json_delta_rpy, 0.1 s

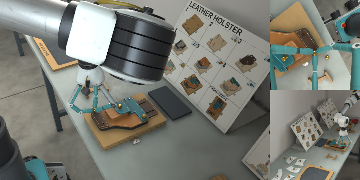R 338 -127 30, 0 0 -100, -51 86 0, 9, tips 0 -11 166, 9 5 167, -10 6 167. Base. Camera 133 -782 704, 36 67 -64, 88 -47 0

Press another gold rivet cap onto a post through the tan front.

{"arm": {"position": {"x": 0.4, "y": -0.1, "z": -2.7}, "grip": 0.00}}
